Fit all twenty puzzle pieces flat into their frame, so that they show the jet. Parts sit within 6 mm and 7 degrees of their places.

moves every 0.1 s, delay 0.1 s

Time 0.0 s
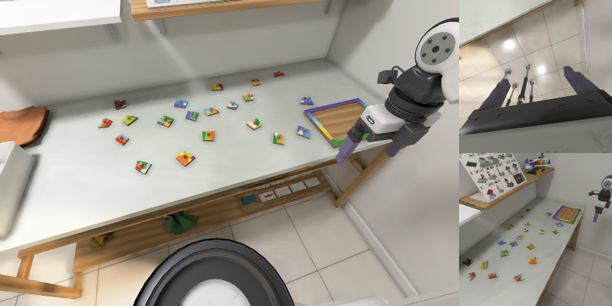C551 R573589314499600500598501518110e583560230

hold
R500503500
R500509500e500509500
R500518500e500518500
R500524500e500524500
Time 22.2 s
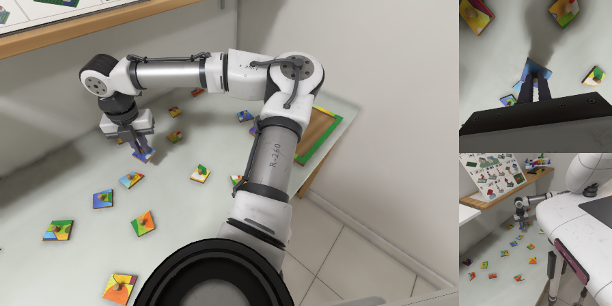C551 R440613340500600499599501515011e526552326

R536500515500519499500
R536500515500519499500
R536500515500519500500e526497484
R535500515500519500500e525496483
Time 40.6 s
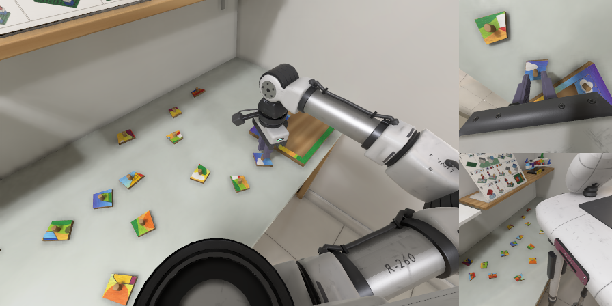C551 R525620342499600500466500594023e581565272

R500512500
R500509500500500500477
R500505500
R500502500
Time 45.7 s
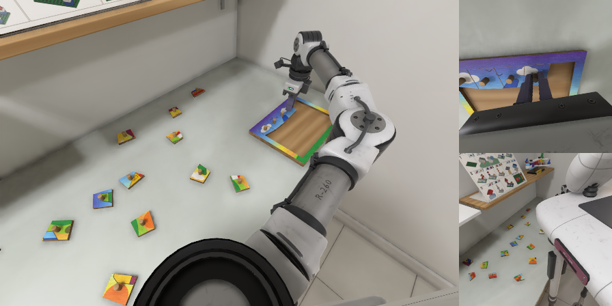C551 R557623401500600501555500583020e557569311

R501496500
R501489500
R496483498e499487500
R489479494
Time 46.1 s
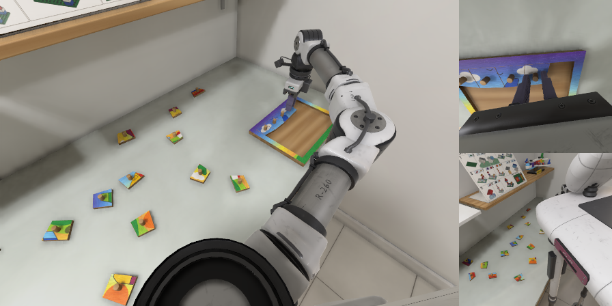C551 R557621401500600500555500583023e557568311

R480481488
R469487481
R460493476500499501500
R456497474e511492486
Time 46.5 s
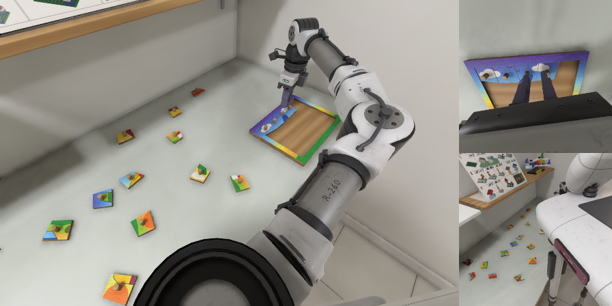C551 R548614396500600501555500583023e560562307

R454499473
R453500472499499500500
R453501473e502495496
R453501473e500494498
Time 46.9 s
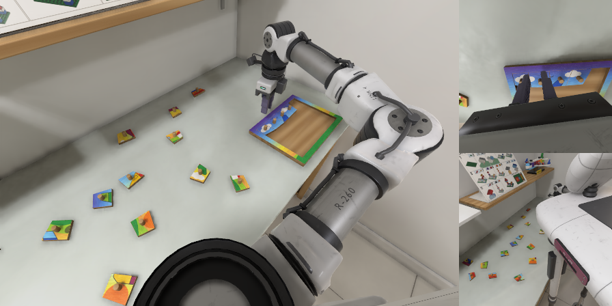C551 R529613384500600501554500584023e564560302

R453500472e498495501
R453500472500499500500e496495503
R453500473e494494505
R453500473e492496508
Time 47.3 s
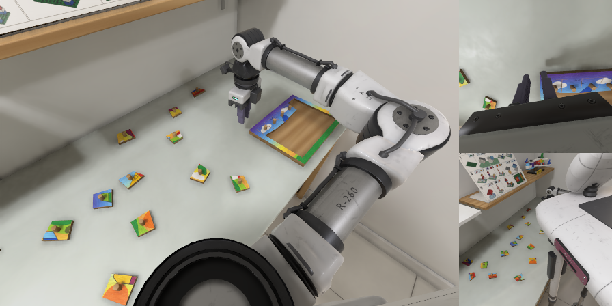C551 R509613372500600500553500585023e563557302

R453500472499499501500e490496510
R453500472e487495512
R454500473e484494514
R453500473e483494515
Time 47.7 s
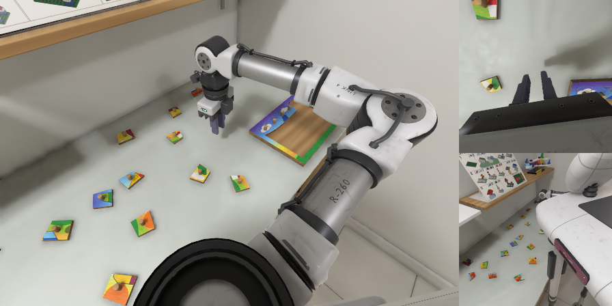C551 R488613360500600500552500585023e559555306

R453500472e479494517
R453500472500499500500e476494518
R454500473e473494519
R453500473e471494519
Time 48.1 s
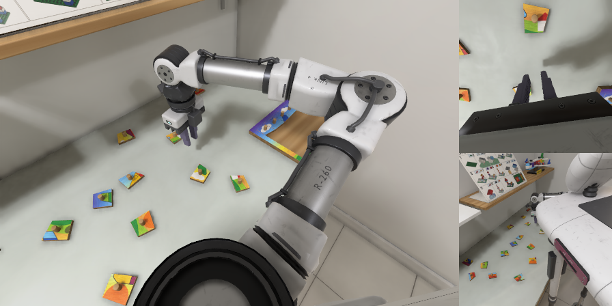C551 R468613348500600500552500585023e550552313

R453500472499499501500e468494519
R453500472e465496519
R454500472e462495518
R455501473e461495516
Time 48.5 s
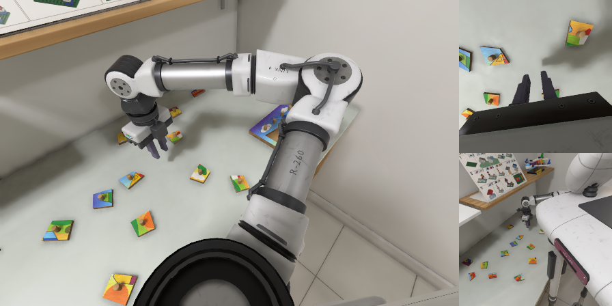C551 R448613336500600499551501586023e536549321

R461503476e463497513
R469508481e470501510
R479511488e479503507
R489511494
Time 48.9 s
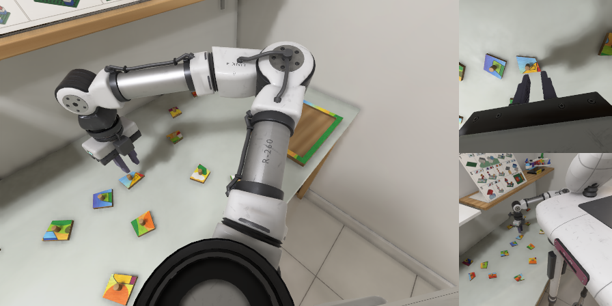C551 R431615326501600499551501586023e520548327

R496507498
R500503499500499500500
hold
hold
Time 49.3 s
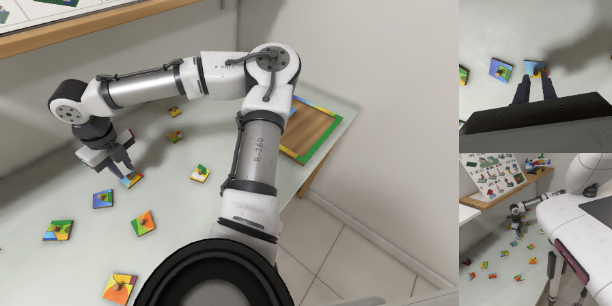C551 R428618325500600499551501586023e517549328

hold
R500504501
R500508501
R500511500
R500513499
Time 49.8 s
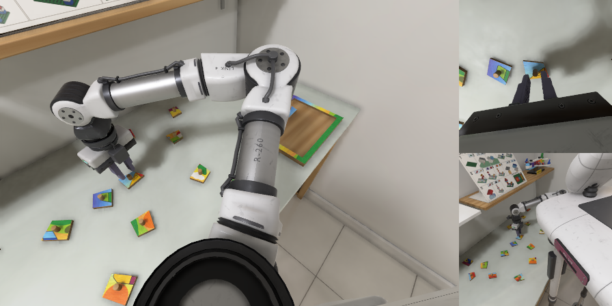C551 R428620325500600499550501586023e517550329

R500512500
R500509500500500500477
R500505500
hold
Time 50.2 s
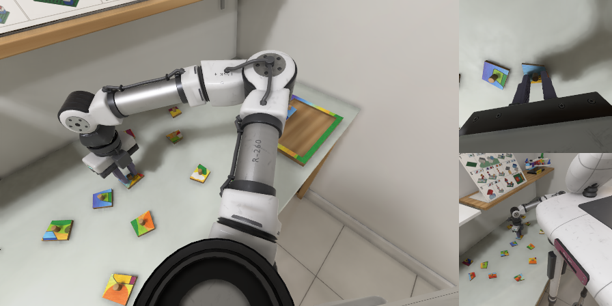C551 R428624325500600499550501586023e516553330

R500501500
hold
hold
hold
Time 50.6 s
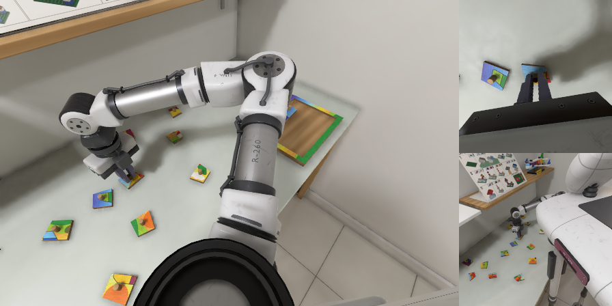C551 R428625325500600499550501586011e516553330

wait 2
R500493500
R501485501e503491497
R506478503e509487494
R514475505e516489492
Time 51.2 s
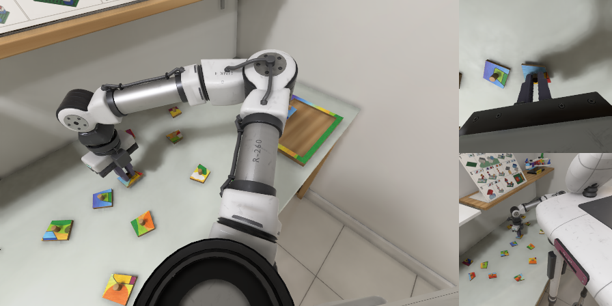C551 R429622325500600499550501586011e517551329

R527480510500501500500e529492488
R539487515e540495484
R547493518500501500500e545501481
R551498519500502500500e547505478
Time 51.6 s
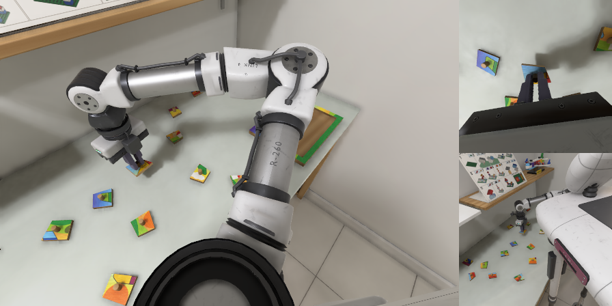C551 R439614329500600499551501586011e528548324

R553501520e545506476
R553500520500501499500e542505474
R553500520500501499500e538506473
R553500520500502500500e536507471
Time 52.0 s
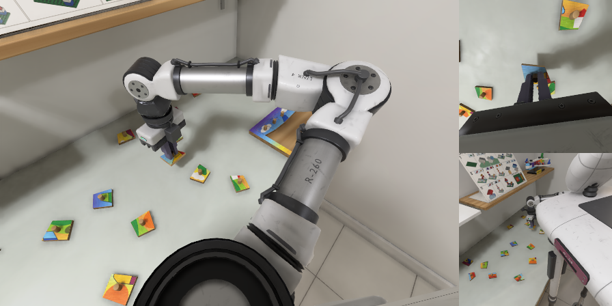C551 R462613337500600499553501585011e548550314

R553500520500502500500e532506471
R553500520
R553500520500502499500
R552500520e521505475
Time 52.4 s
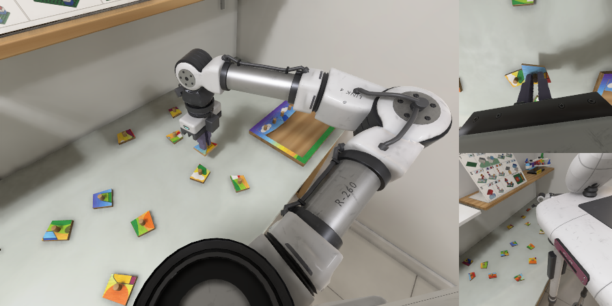C551 R485613346499600499555501584011e563554301

R552501520e519506476
R553500520501502500500e516506478
R553500520e513506481
R552500519500502499500e510505485
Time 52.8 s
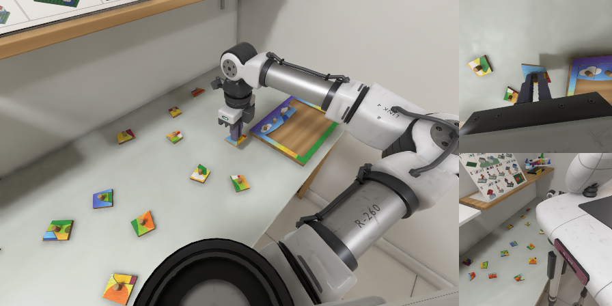C551 R508613354499600499557501582011e571557291

R551501519e508505488
R550501519e506505491
R542505516500501500500e504505494
R532508512
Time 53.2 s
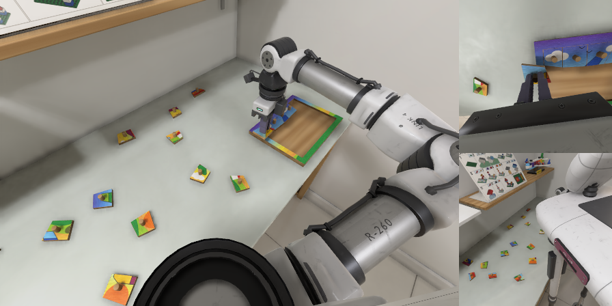C551 R530614362499600499558501581011e575560286

R519509508
R509509504
R502506501
hold
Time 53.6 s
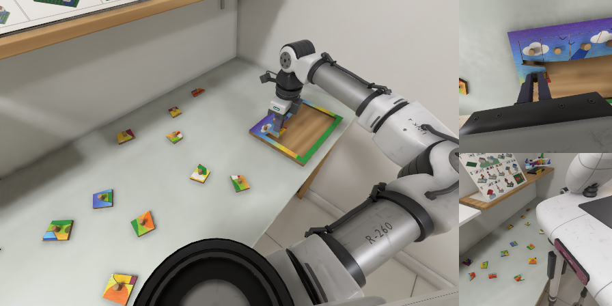C551 R539617366499600499559501581011e576562285

R500500500
R500500500
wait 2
R500504500
R500508500
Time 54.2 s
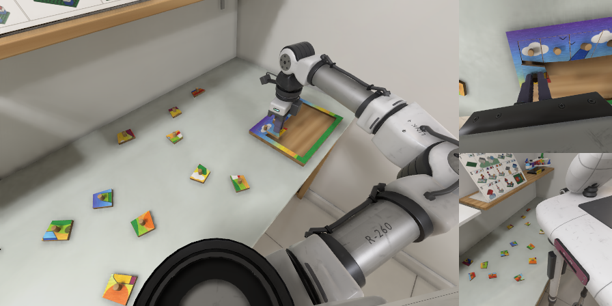C551 R539618366499600500559501581011e576562285

R500510500
R500510500
R499508500
R498505500
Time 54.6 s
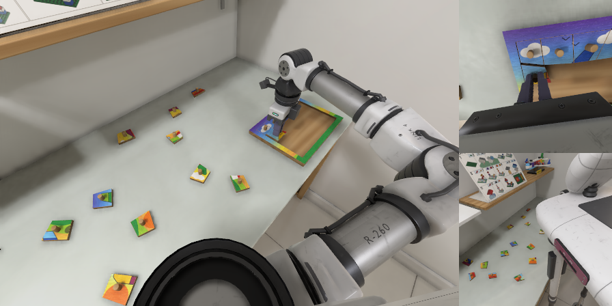C551 R539622366499600499559501581011e576565285

R498503500
R498502500
hold
hold
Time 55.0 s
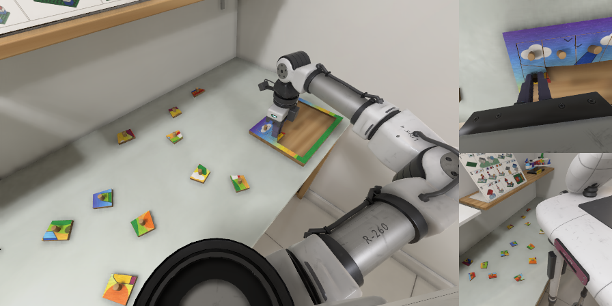C551 R539623366499600500559501581011e576565285

hold
R500501500499500500512
hold
hold
hold
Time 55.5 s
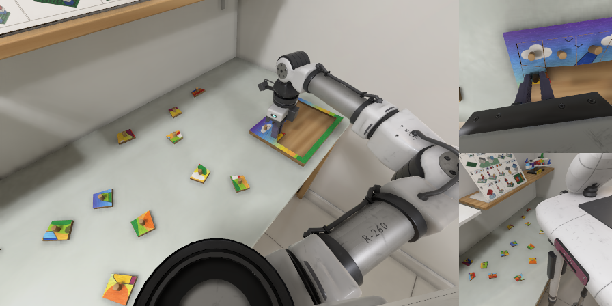C551 R539623366499600499559502581023e576565285

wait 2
R500496500
R500489500e499491499
R496483498
R488479493
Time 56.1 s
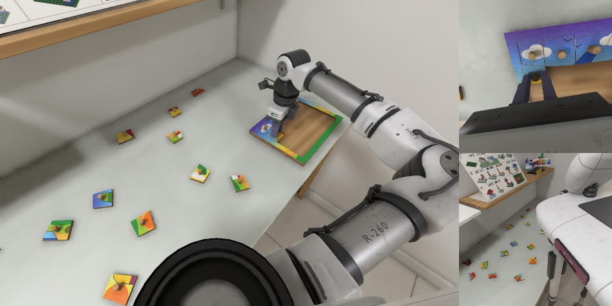C551 R539621366499600499559502581023e576564285

R477481487
R466487481e498489499
R458494477501500500500e498489499
R454498474
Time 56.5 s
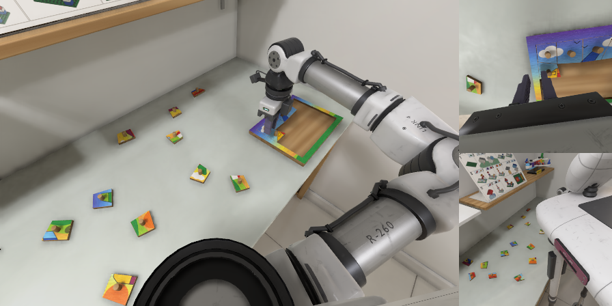C551 R529614361499600499559501581023e575559285

R452499473
R451500473e492493511
R452500473e491493513
R452500473e489493516
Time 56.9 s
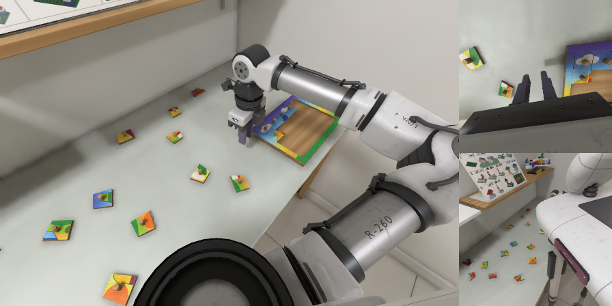C551 R509613349500600500559500581023e573556287

R452500473e486492519
R452500473e482491522
R452500473500499501500e479491524
R452500473e476491526
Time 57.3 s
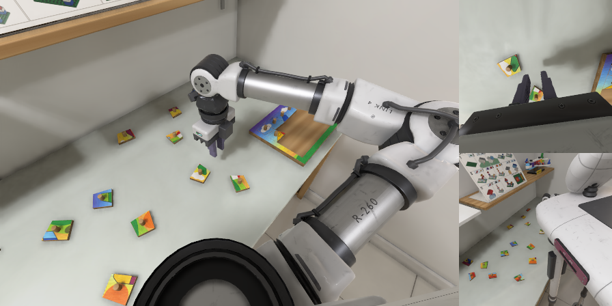C551 R488613338500600499559500581023e567552296

R452500473e473491527
R452500473e467491529
R452500473e464501533
R452500473e461508535
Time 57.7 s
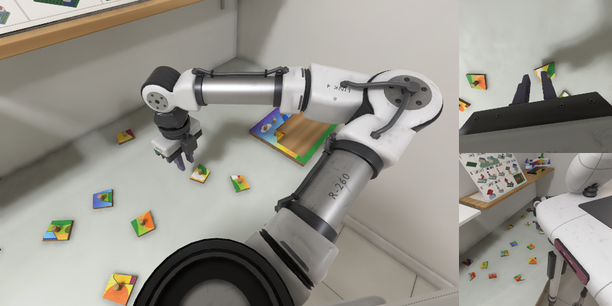C551 R467613326500600500558500581023e554548307

R452500473
R452500473
R452500473
R452500473e445507525
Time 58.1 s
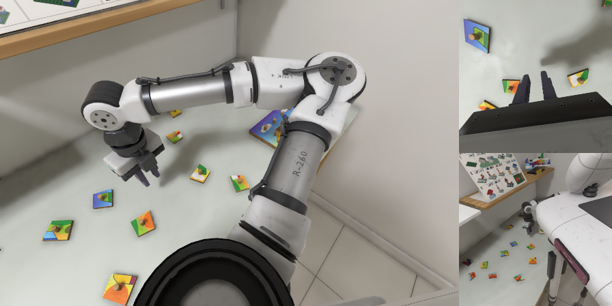C551 R447613314500600500558500581023e535549321

R452500472e443509522
R452500472e442502515
R452500473e442495508
R452500473e442496504
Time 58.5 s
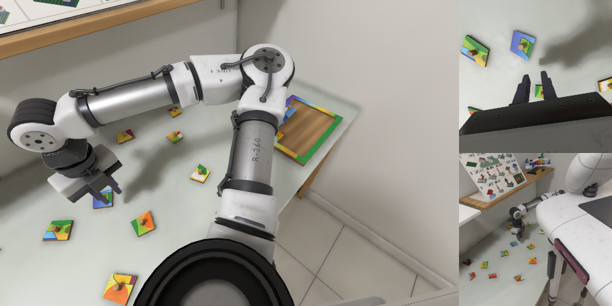C551 R426613303501600500558500581023e511550330

R452500473e442497500
R452500472e443497496
R453500472e445498492
R453500473e446500488
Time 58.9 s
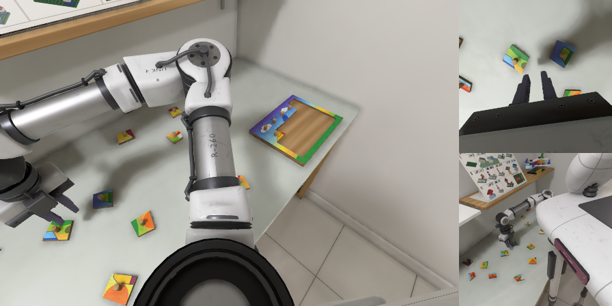C551 R405614291501600500558500581023e485548330

R453500473e447501485
R452500473e449502482
R452500473e450504479
R453500473e452505476
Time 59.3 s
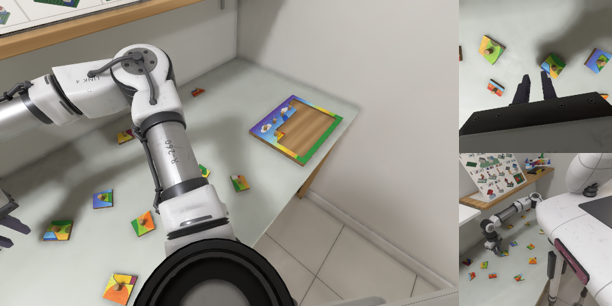C551 R384613280501600500558500581023e461548323

R453500473e454507474
R453500472e455507470
R453501473500499500500e458507467
R454501474e460509465
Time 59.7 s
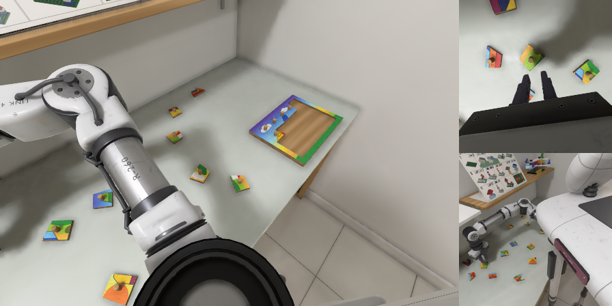C551 R364613268501600500558500581023e441551312

R459503477e466510467
R467508481500500501500e475510473
R478511488
R489511495
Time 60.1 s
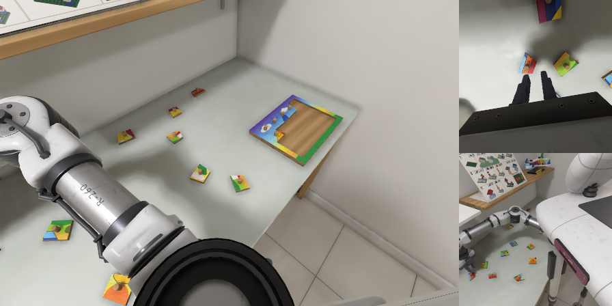C551 R346615258501600500558500582023e425555297

R496508499
hold
hold
hold
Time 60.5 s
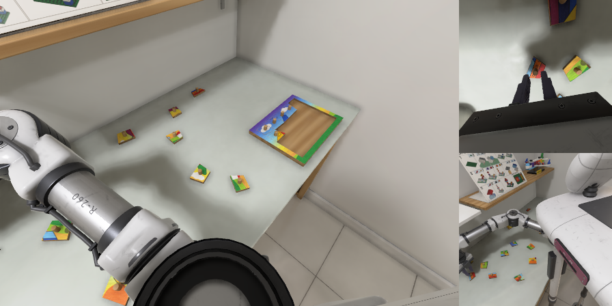C551 R343618256501600500558500582023e423557295

R500503500
R500507500
R500511501
R500513501
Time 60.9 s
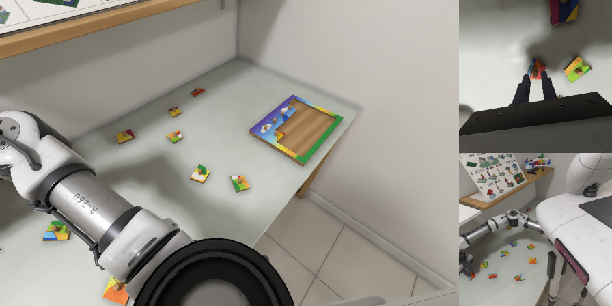C551 R343620256501600500558500582023e423558295

R500512500
R500509500500500500477
R500505500
R500502500
